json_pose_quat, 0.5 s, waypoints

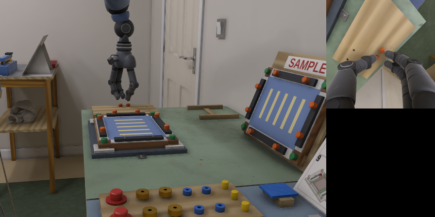R 604 261 68, 0 0 -100, -75 66 0, 20, tips 0 -22 177, 15 20 178, -15 21 178. Base. Camera 721 -1117 339, 3 97 -23, 100 -2 3
{"arm": {"position": [0.604, 0.261, 0.068], "rotation": [0.001, 0.410, -0.912, 0.001], "gripper": 0.020, "thumb": [0.000, -0.022, 0.177], "index": [0.015, 0.020, 0.178], "middle": [-0.015, 0.021, 0.178]}, "base": [0.000, 0.000, 0.000]}

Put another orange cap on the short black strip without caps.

{"arm": {"position": [0.594, 0.251, 0.056], "thumb": [0.000, -0.023, 0.177], "middle": [-0.015, 0.020, 0.178]}}
